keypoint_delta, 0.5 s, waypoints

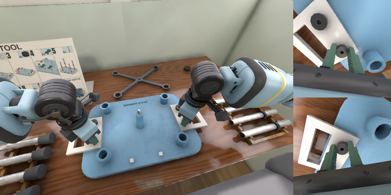R 156 397 240, 1 100 0, -64 1 -77, 26. L -195 398 166, 0 100 -1, 82 -1 -57, 26. Base. Camera 449, 0 74 67, 100 0 0

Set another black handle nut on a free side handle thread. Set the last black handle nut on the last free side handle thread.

R501501501491500467509500532 L499501499460500507542500494 B500500500
